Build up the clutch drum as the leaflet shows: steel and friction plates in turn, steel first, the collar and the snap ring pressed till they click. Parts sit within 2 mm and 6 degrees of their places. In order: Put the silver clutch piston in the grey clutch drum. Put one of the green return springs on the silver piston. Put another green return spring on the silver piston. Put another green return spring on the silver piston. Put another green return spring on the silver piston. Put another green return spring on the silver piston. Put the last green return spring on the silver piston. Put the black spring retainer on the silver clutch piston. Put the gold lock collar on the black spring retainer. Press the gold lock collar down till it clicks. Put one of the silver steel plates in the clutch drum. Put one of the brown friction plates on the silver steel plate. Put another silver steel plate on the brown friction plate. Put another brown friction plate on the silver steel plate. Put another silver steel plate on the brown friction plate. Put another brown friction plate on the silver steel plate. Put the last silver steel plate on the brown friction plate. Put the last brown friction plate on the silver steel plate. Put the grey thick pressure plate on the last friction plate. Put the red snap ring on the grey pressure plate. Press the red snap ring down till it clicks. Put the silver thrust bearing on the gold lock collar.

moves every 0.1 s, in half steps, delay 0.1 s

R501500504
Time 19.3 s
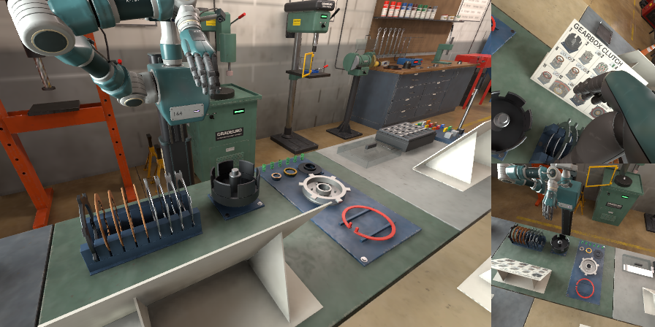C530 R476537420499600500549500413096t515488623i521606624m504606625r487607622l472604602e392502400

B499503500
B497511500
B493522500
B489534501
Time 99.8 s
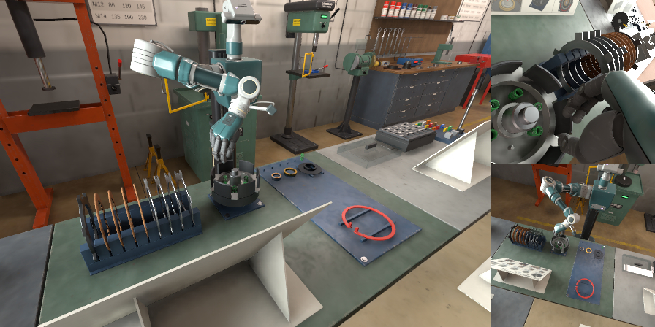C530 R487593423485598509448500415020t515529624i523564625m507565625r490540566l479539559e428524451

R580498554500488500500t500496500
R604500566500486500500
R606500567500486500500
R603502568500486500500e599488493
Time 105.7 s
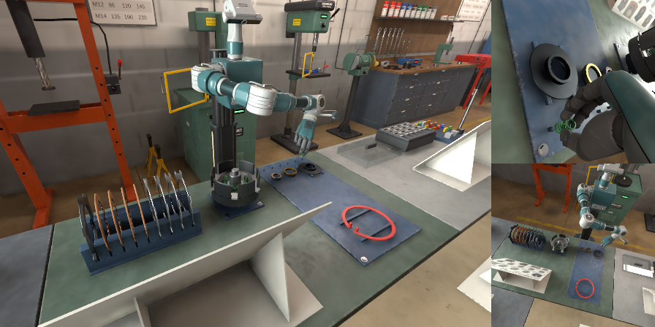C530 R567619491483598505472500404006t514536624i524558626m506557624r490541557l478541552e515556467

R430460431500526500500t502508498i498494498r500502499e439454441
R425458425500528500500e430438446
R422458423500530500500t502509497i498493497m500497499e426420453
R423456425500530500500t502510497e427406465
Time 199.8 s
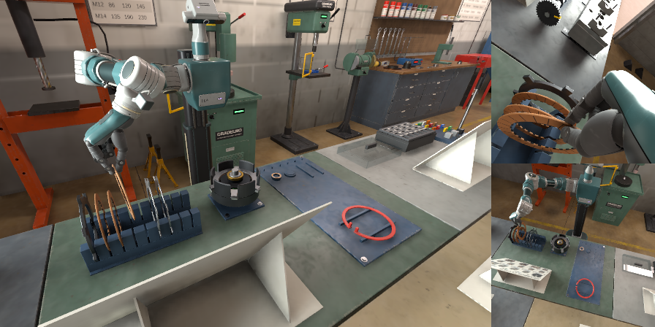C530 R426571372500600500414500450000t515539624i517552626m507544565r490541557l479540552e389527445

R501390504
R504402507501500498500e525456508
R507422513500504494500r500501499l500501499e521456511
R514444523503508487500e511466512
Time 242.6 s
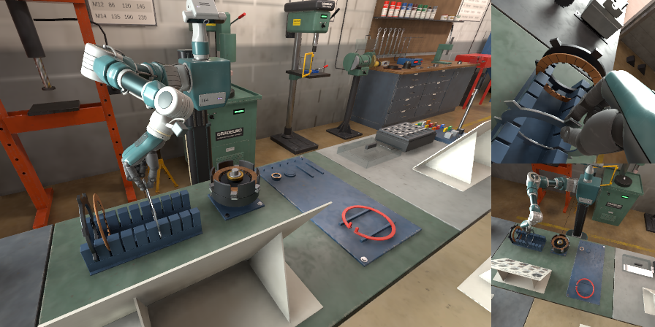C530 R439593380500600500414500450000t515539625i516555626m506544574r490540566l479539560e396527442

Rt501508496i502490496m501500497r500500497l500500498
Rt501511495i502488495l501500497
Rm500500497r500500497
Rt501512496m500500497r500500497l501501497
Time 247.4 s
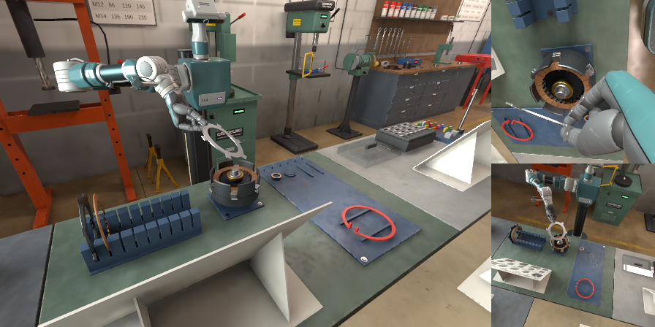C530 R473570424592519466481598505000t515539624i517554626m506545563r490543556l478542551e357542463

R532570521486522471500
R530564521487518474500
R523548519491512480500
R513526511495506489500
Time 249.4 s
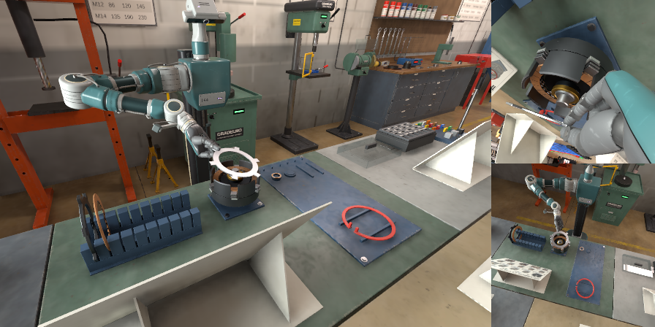C530 R481593428579489439516599504000t515540624i517554626m506545563r490543556l478542551e363552456

R501530504e490552511
R499528502e487568520
R497528503501500504500e492560519
R497520505505500511500e498526507
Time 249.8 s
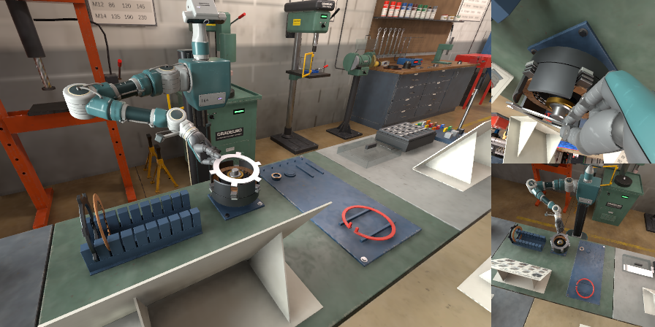C530 R481599428578490438517598506000t516540624i517554626m506545563r490543556l478542551e362564458

R499512504511500520500e509502494
R499506504515502527500e516490483
R499506504519502532500
R501506504521500534500
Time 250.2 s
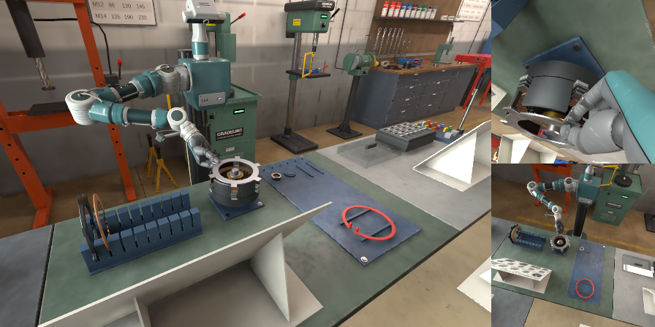C530 R480602428578506438503599513000t516541624i517554626m506545563r490543556l478542551e365563455

R503506503521500534500t502510496
R503504503521500534500
R503504503518500530500
R503502503511500520500
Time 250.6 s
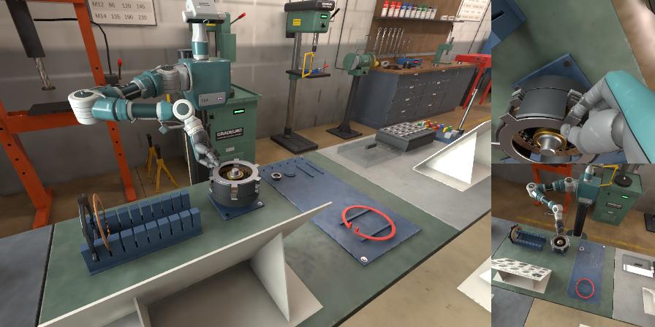C530 R480605428573533441479594527000t516542624i517555626m506545563r490543556l478542551e373561449

hold
hold
Rt501509497
Rt501504499i501494498
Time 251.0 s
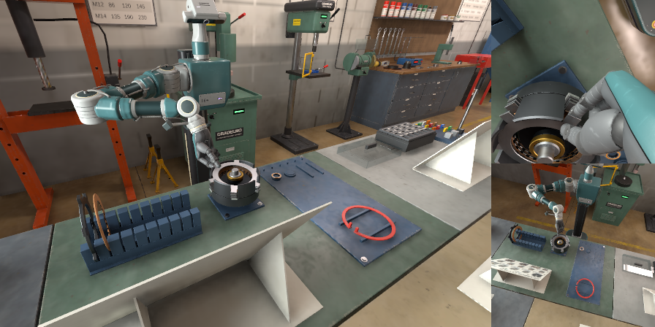C530 R480605428571539442474592530000t516542624i517555626m506545563r490543556l478542551e375561448

Rt500499500i500501500
hold
Rt500498500i500501500
Rt500497500i500501500
Rt500496500i499502499
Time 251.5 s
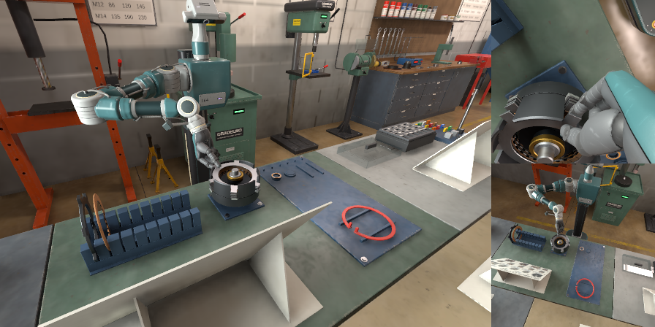C530 R480605428571539442474592530000t516540624i517557626m506545563r490543556l478542551e375561448

Rt500495500i499504499m500500502r500499502l501498502
Rt499496501i499504499m500499507r500498506l500498505
Rt499497500i499504499m500499505r500499505l500499504
Rt499498500i499504500m500499507r500499503l500499503
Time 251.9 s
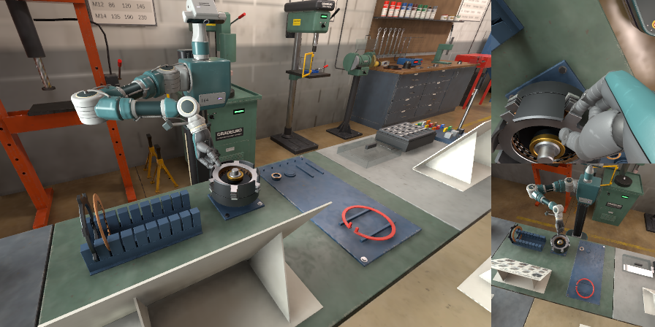C530 R480605428571539442474592530002t516535624i516559625m506544568r490541560l478540555e375561448

Rm500499505r500498503l500500502
Ri499504501m500500505r500498504
R496500507r500499503l501500502
R487500512i499504501m500500502r500500502l501500502
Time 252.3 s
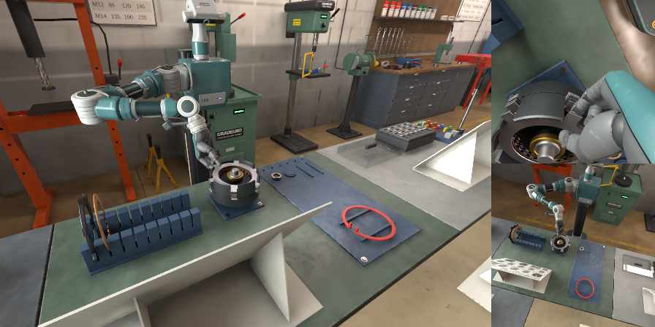C530 R480605428571539442474592530003t515534624i516560624m506544573r490539564l478540557e375561448

R479502516r500501501
R479500516i499502501r500501501l500500502
R479500516
R479500516i499501501r500500501
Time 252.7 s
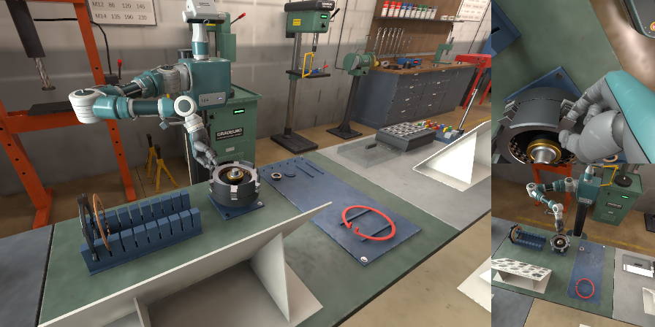C530 R475605431571539442474592530004t515534624i515563626m507543574r490540566l479539559e370560451

R485498512i500499500
Ri500497500
Ri500497499
hold
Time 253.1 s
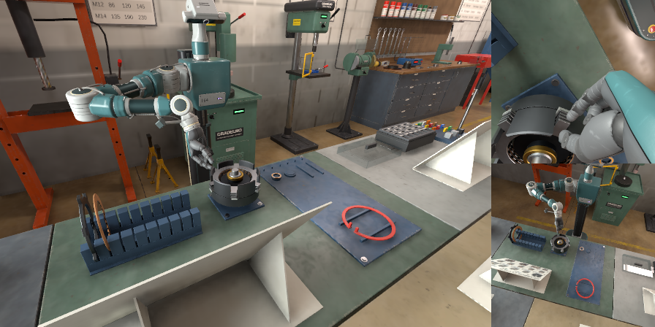C530 R473605432571539442474592530004t515534624i515562626m507543574r490540566l479539560e368560453

hold
R497486503502494508500
R490466503503486518500
R488448501500478525500e504466493
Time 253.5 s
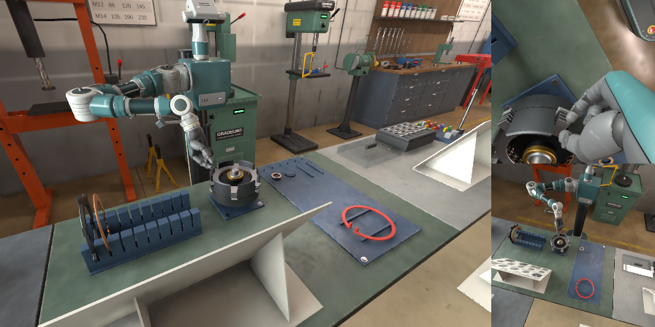C530 R473603432571542444470590530003t515534624i516560625m507543574r490540566l479539560e369558452

R488444501501476527500
R489446499501476527500
R490452492503476526500
R487456483503476526500
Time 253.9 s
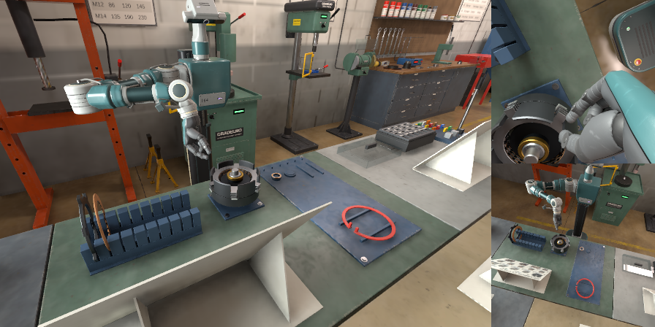C530 R470594432571556456449583523003t515534624i516560625m507543574r490540566l479539560e372552450

R487460474501476527500
R488464468501476527500
R488466462501476527500
R485468458501476529500
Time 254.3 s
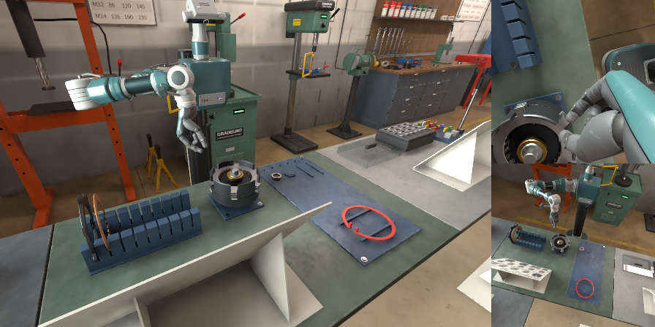C530 R467586426565569469431571514003t515534624i516560625m507543574r490540566l479539560e376548447

R484468455502474531500
R481468451502474531500
R478470448501474529500e528476489
R472476447501474527500e517466495
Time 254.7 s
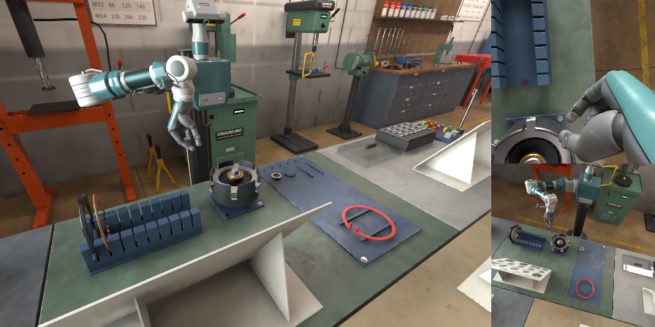C530 R463580416554582481417555501003t515534624i516560625m507543574r490540566l479539560e382544444

R468480448498476525500e511454501
R462486450498480523500e503456505
R458492451499482521500e502464506
R449498445501482520500e494466510
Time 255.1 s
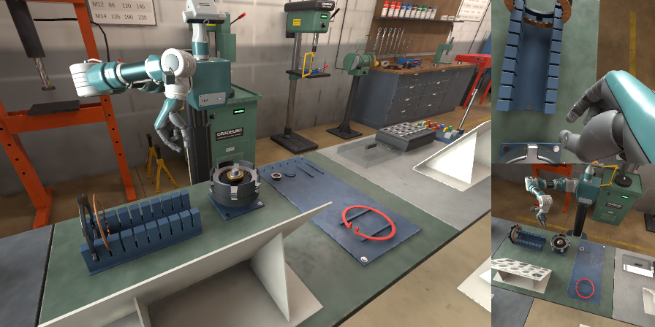C530 R455577405542590490409540486003t515534624i516560625m507543574r490540566l479539560e384536445

R438502438499482521500e492480508
R430502431500482523500e491492506
R428504430500480523500
R428504430500480523500
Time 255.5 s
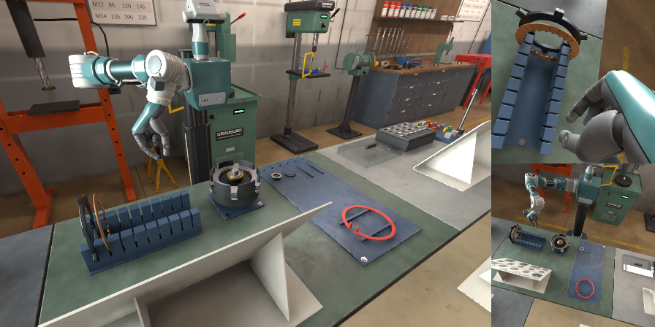C530 R442578392529596495407527474003t515534624i516560625m507543574r490540566l479539560e382533446

R429506432500480523500
R429506432500480523500
R429504432498480523500
R429504432498480523500
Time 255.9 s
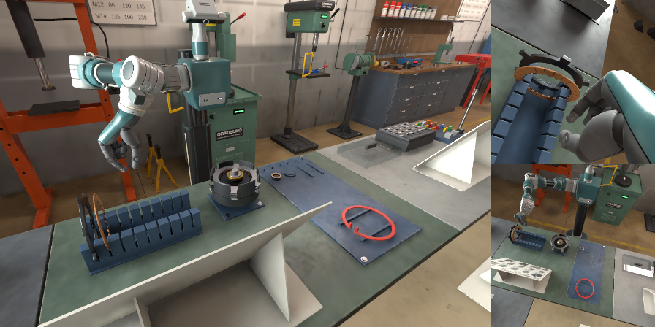C530 R426579377514599500409512461003t515534624i516560625m507543574r490540566l479539560e383534445

R429504432500480523500
R448504450498484517500
R476502477498492509500
hold
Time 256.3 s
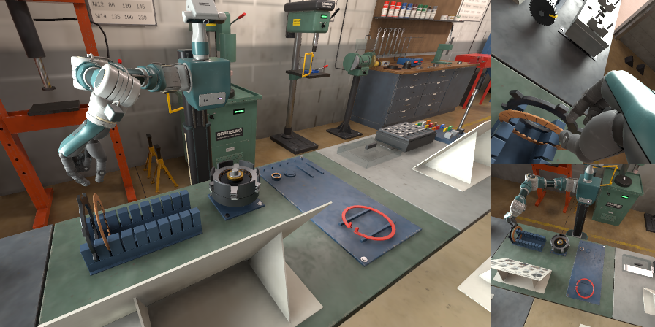C530 R413580365501600501413501450003t515534624i516560625m507543574r490540566l479539560e384534445

R501498504
hold
R501512502
R499530504
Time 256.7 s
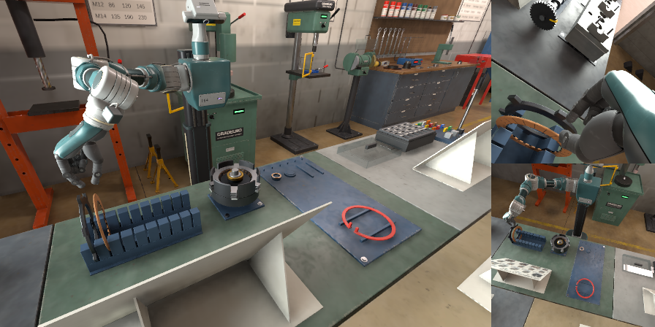C530 R413581364500600500414500450003t515534624i516560625m507543574r490540566l479539560e384535445

R499544504
R499548504
R501546504
R503538503
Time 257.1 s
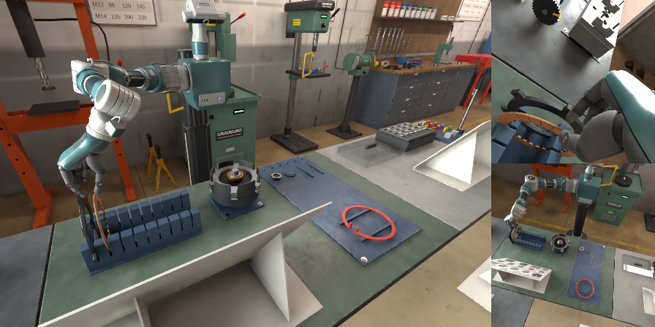C530 R413591365500600500414500450002t515534624i516559625m507543574r490540566l479539560e383538444

R501524502
R499512502
R496504501i499504501
Ri499505501
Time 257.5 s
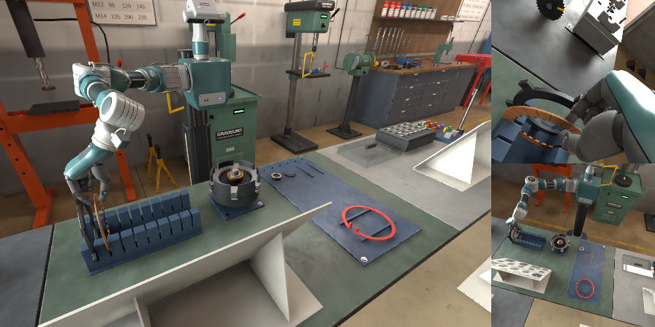C530 R414594365500600500414500450001t515534624i516557625m507543574r490540566l479539560e384539444

Rt500499500
Rt500504500i500499501
hold
Ri500498501
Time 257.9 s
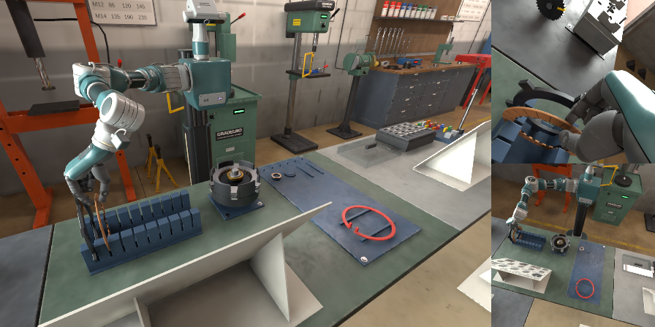C530 R413594365500600500414500450000t515536624i516555625m507543574r490540566l479539560e384539444

Rt500504500i500496500
Rt500504500
Rt499500500i500498500
Rt500504498i501495498m500500499r500500499l500500499
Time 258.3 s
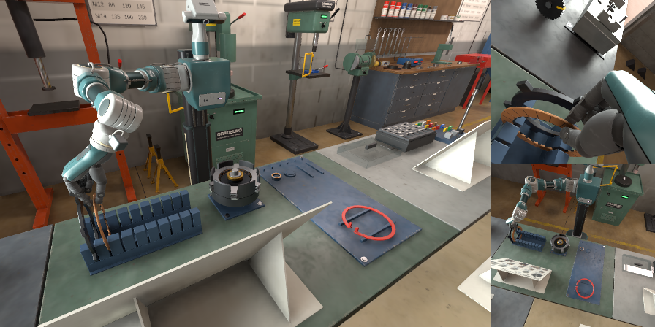C530 R413594364500600500413500450000t515538625i516554626m507543574r490540566l479539560e383539444

Rt501508497i502491496m500500497r500500497l501500497
Rt501511496i502490495
Rm500500497r500500497
Ri501491497m500500497r500500497l501500498
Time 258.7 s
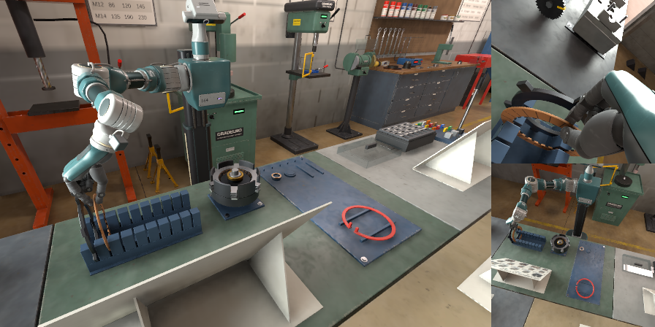C530 R413594364500600500413500450000t515539624i517552625m507543571r490540563l479539557e383539444

Rm500500497r500500497l500500498
Ri502490497m500500497r500500497l500500498
Ri502490496m500500497r500500497l500500498
hold
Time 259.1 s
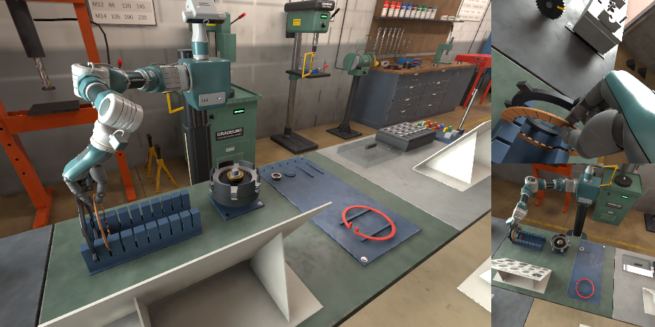C530 R413594364500600500413500450000t515539624i517552625m507544568r491540560l479539554e383539444

Rt501510497m500500497r500501497l500501498
hold
hold
Rm500501498r499501499l500501499
R500496506
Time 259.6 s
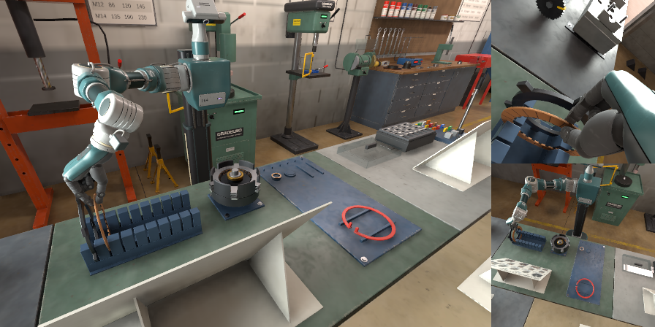C530 R413594364500600500413500450000t515539624i517552625m507544564r490541557l479541552e383539444

hold
Rm500501499r500502499l500501499
hold
hold
R501476502e504486501
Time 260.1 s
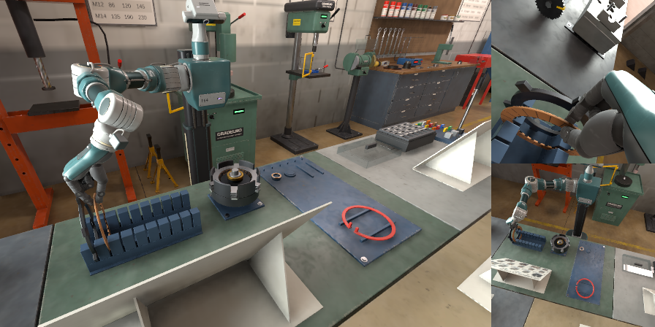C530 R413594365500600500413500450000t515539624i517552625m507545563r490543556l478542551e383539444

R501450504
R501418504
R501400504
R501396502504500493500
